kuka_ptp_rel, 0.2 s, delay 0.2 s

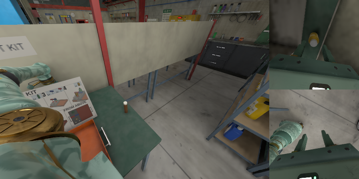R joints 80 78 -60 107 135 -128 50, 423 -436 229, 0 -1 -100, 40 -92 1, 50. L joints 77 101 -100 46 139 -85 -47, 156 807 111, -1 0 -100, 21 98 0, 56. Torso joints 312. Base. Head 40 38. Camera 142 56 560, 60 51 -62, 64 -77 0

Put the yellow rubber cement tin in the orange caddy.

L: PTP_REL {A1 -0.16, A2 -0.92, A3 -3.39, A4 -0.36, A5 1.70, A6 3.01, A7 -1.72}
L: GRIP(46.1)
